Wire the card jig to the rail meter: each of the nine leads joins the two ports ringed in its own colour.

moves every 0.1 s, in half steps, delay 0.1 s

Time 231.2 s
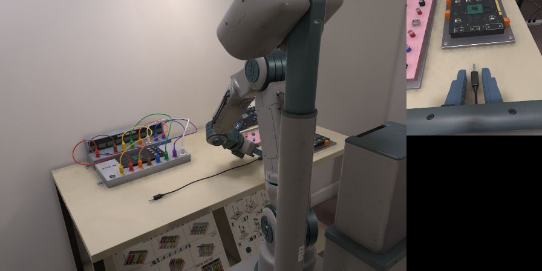C523 R550637527570556544554499416022e540541447

hold
hold
hold
R500500500500500500478
hold
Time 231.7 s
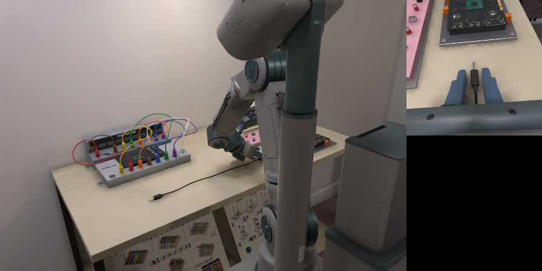C523 R550639527570556544554499416022e540542449

hold
hold
R498486499501502503500
R494462499501506510500
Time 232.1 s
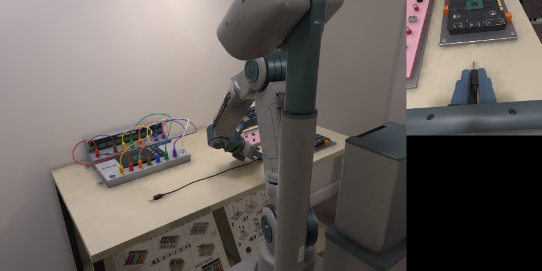C523 R550639527570556544554499416011e540542449

R473444498502512517500
R444438498502518524500
R420438498502522529500
R410440497502524529500
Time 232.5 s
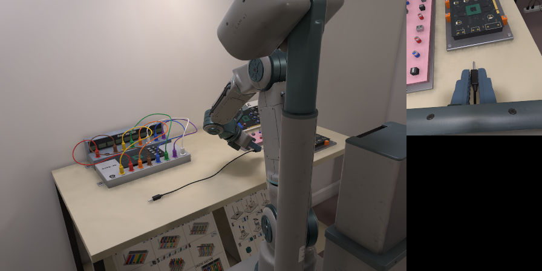C523 R544629527566564539546506412011e541540442

R404442498504524530500
R403444500504524530500
R406444499504524530500
R406446499505522531500
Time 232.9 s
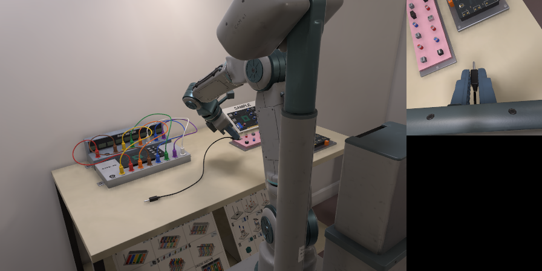C523 R524616526557577530527517405011e539540442

R404448498505522531500
R400450498505524531500
R396458500505524531500
R393466501505522531500
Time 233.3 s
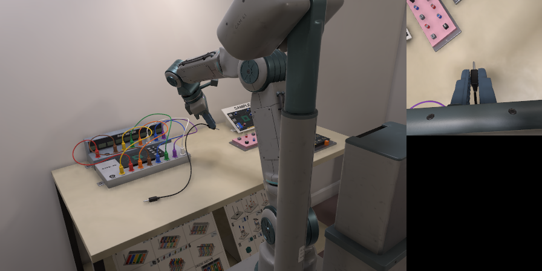C523 R504604525542587524506524403011e535541445

R392472500505522531500
R389480501505524531500
R386488502507524532500
R386496502508522530500
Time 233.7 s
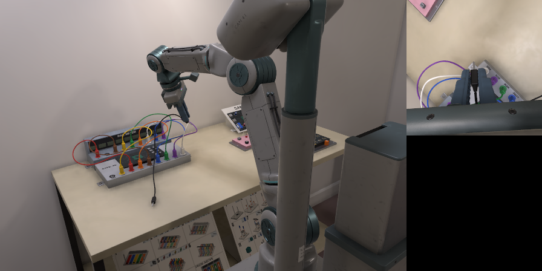C523 R480598525526594522483526405011e529545452

R386498502508522530500
R383500502508522530500e461526528
R385500503508524530500
R386500502508524530500
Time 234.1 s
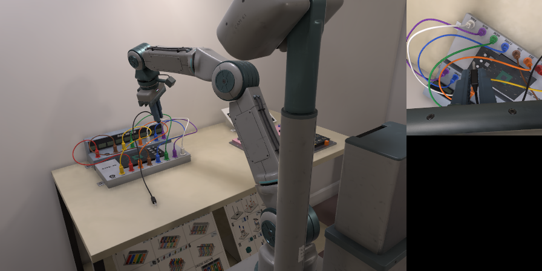C523 R455597525508597524462525411011e520550458

R386500502510522531500
R385500503510522531500
R387504504510522531500
R385510503510524531500
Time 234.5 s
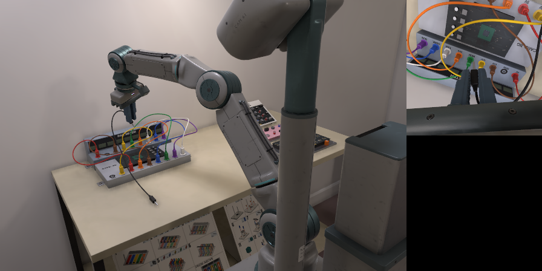C523 R431597526491595530442520421011e509557461

R399528504510524531500
R421556505511524529500
R450574506512522528500
R479582504510520527500
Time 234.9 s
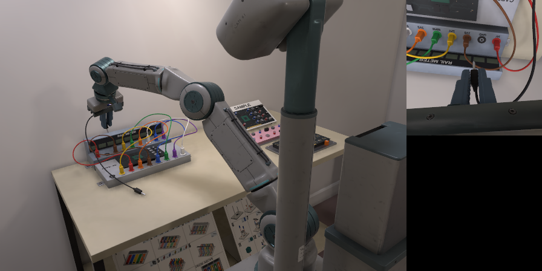C523 R409604526477589539425510434011e499563460

R498574503507516520500
R505558503504510514500
R504536500503506506500
R503514499
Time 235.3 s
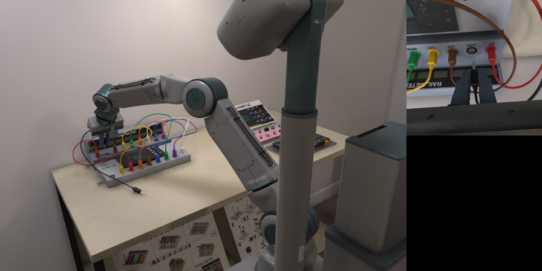C523 R406619527469582547417501444011e501560457

R501502498
hold
hold
hold
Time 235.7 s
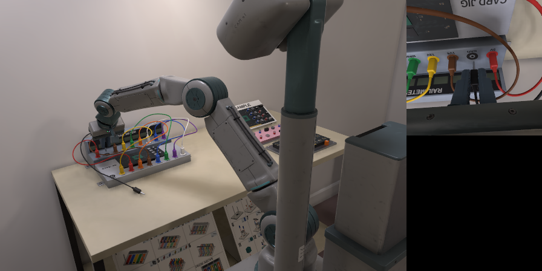C523 R406621527468582548417501445011e501559457

R501506503
R501514503
R501518503
R502514501
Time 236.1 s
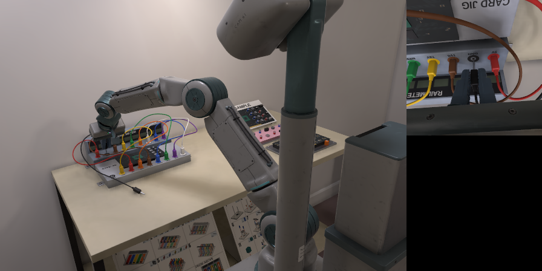C523 R406623527468582548417501445011e501560457

R502512501
R500512500
hold
hold
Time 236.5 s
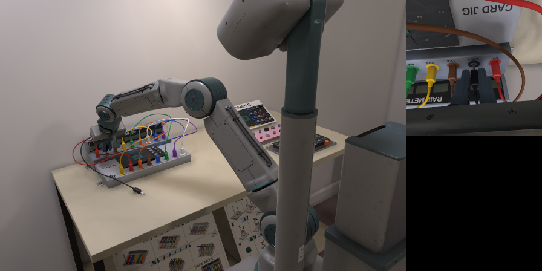C523 R406625527468582548417501445011e501560457

hold
R500514500
R499528502
R497536505
R496536507
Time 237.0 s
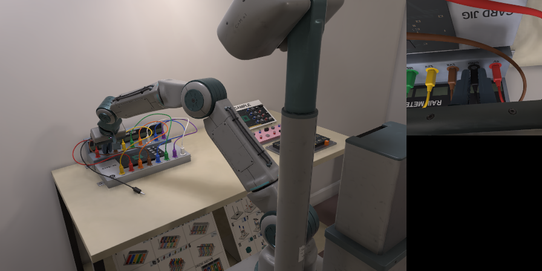C523 R406627527468582548417501445011e500560457

R497532505
R499530502
R499522502
R500512500
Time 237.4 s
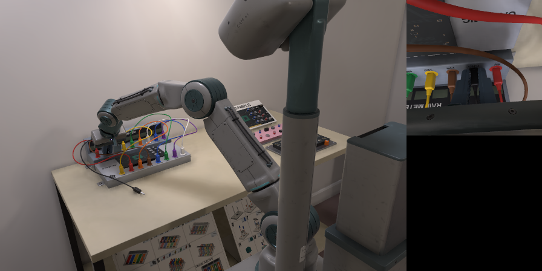C523 R406628527467580550417500445011e500560457

R500506500
R500500500497500498500
hold
hold
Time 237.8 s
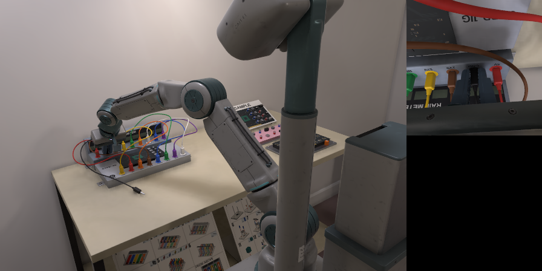C523 R406628527468581549417500444011e500560457

R500498500498500499511
hold
R500500500500500500500
hold
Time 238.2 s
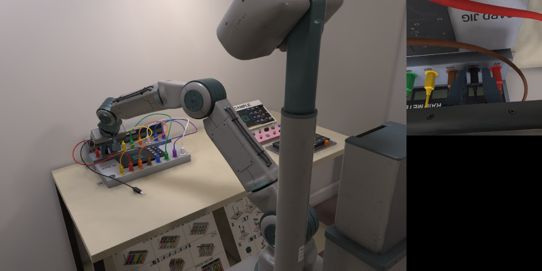C523 R406628527468582548417500444022e500561458

R503488495498498499500
R511466485495498497500
R514446480491494492500
R510430478482488487500
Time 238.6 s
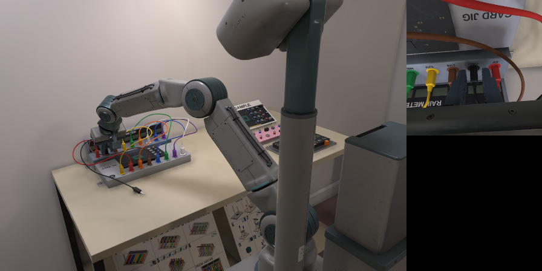C523 R407625526469583546417500444022e501559457

R514428476475484483500
R523430465472482480500
R533444450473482478500
R541466436473484478500e506500506
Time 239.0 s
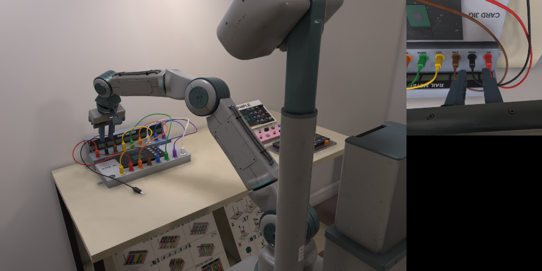C523 R411610520475592530424500435022e502560460

R549486427476484477500e514490499
R553500424477484475500
R552510421477484475500
R553520424477484475500
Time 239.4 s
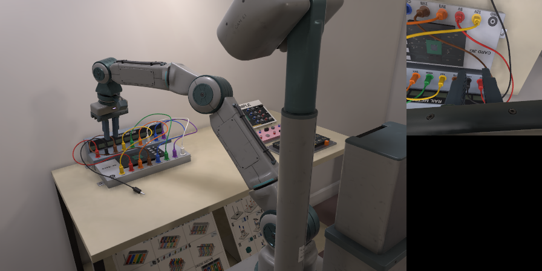C523 R421606506489599511432500427022e505559460

R552528429478482474500
R550538432479482472500
R547546435479484472500
R545550438481484473500
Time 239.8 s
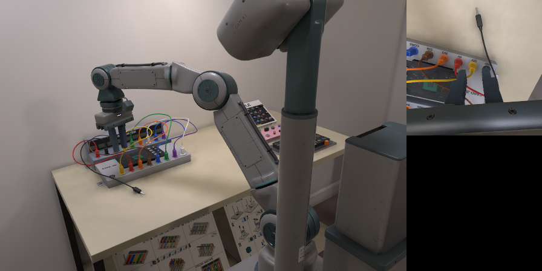C523 R432611490507600495442500419022e508556458

R539552448484484472500
R530556464485486473500
R517548482488490481500
R506524494493496492500
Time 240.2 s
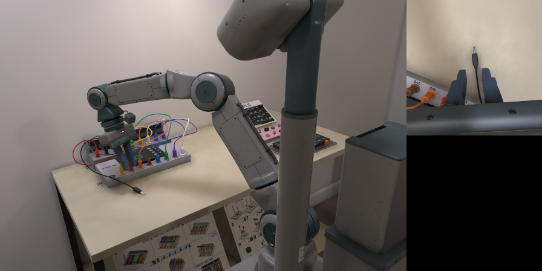C523 R440622479528595485452500412022e505558458

hold
R500498500
hold
R504514498
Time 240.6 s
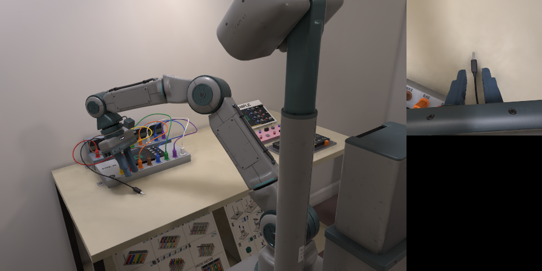C523 R441626478532593483453499412022e504559459

R509538496502502501500
R512552495
R510550494
R506540497
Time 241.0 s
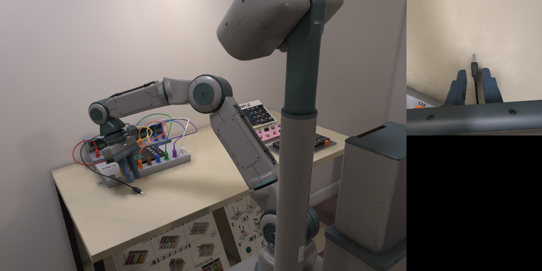C523 R442632478531593483453500412022e505559459

R503526499
R503514499
hold
hold
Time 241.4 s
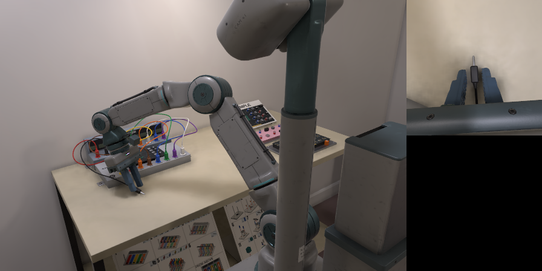C523 R443639477531593483453500412022e505559460

hold
R500500500499500502478
hold
hold
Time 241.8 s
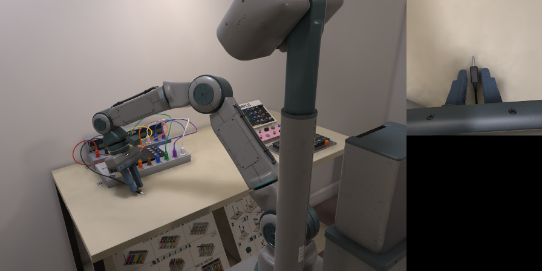C523 R443639477531594483453499412011e505559460

hold
R500498500502502501500
R496486502508504509500
R493472505517508519500
R490464506523510525500
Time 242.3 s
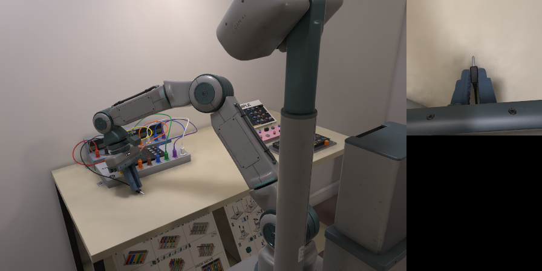C523 R443638477528595484451500413011e506558459

R486468508524512527500
R480472511524512527500
R476474514524512527500
R472476516525512528500
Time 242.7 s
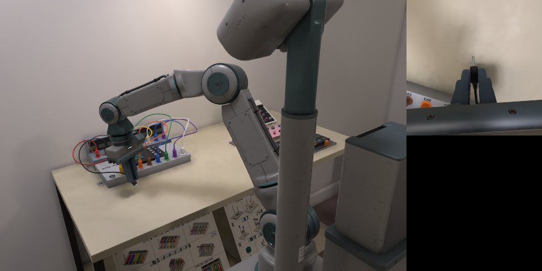C523 R440631479508600499444504417011e514549451

R470476515525512528500
R469476517526512527500
R469476517526512527500
R471476518525512528500
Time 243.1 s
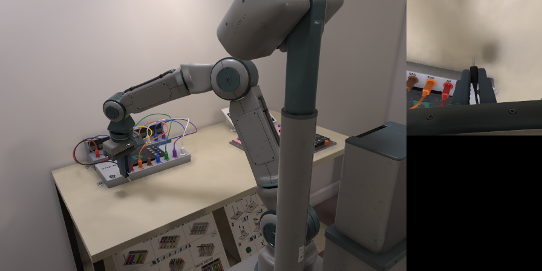C523 R433626483489598518436507424011e519545443

R472476516525512528500
R472474516526512527500
R471476518526512527500
R471480518526514527500
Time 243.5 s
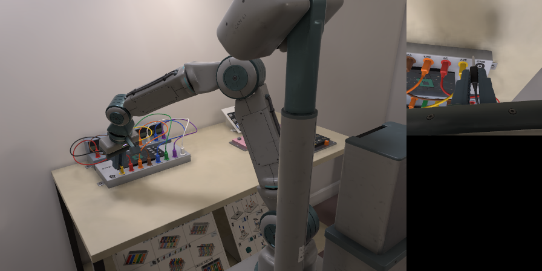C523 R427620486472589537428506431011e523542437

R471486518526514527500
R478500515529512526500
R489518512527512525500e487500486
R494526506524510523500
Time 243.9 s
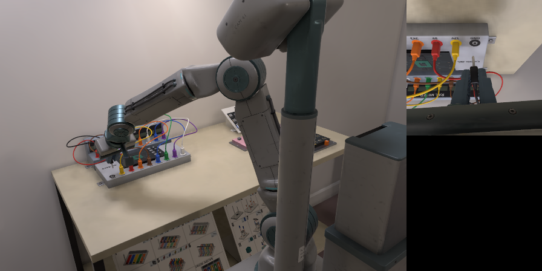C523 R421618490461573556421504439011e522541432

R497526505519508520500
R499516502511506513500
hold
hold
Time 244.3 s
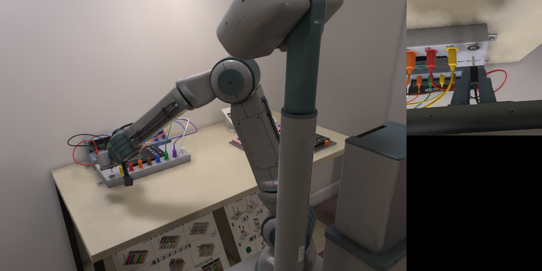C523 R420623490455559567417500444011e518542430

hold
hold
R500508500
R499516497
R499518497
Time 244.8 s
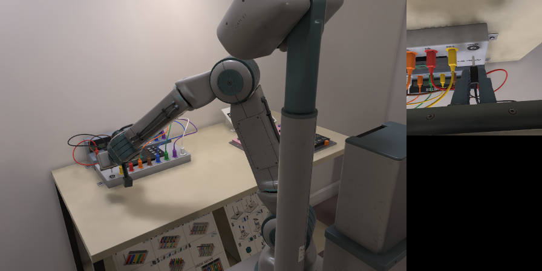C523 R421623491455558568417500445011e518542430

R500514500
R500512500
R500512500
R500508500
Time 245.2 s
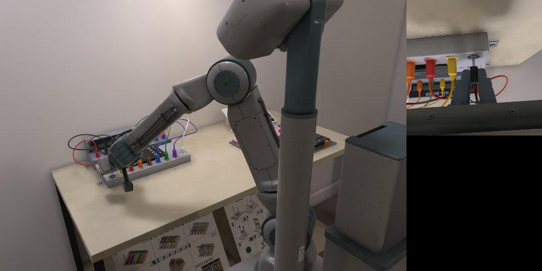C523 R420627490455558568417500445011e516543431

hold
hold
R500514500
R499526502
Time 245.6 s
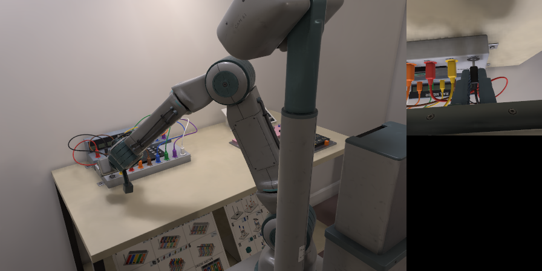C523 R420628490455558568417500445011e516543431

R498534503
R496532507
R497528505
R499524502
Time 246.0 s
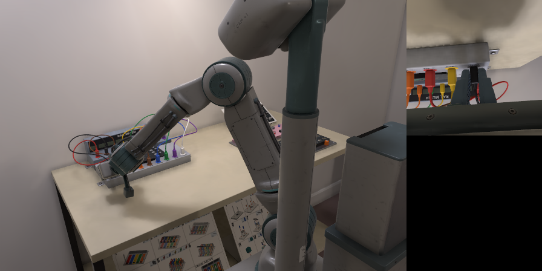C523 R420631490454557569417500445011e514544432

R500516500
R500510500
R500504500
R501500498
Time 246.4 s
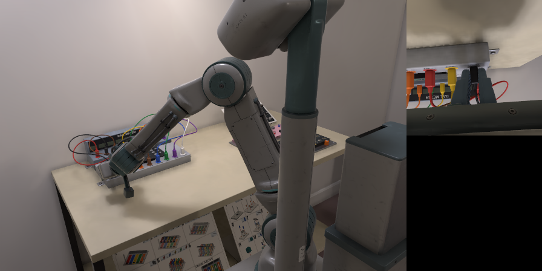C523 R420631490454557569417500445011e514544432

hold
R501498498
hold
hold
